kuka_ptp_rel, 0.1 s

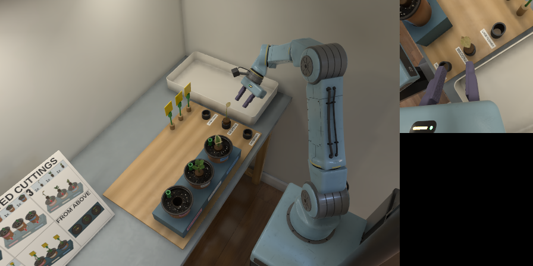R joints 48 30 8 99 14 84 30, 486 -224 941, 26 62 -74, 92 -40 -1, 37. Torso joints 413. Base. Camera 114 556 1797, 37 -50 -78, -83 -55 -4

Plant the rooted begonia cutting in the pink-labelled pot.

PTP_REL {A1 -0.30, A2 0.23, A3 -0.49, A4 2.36, A5 4.78, A6 -4.49, A7 0.74}
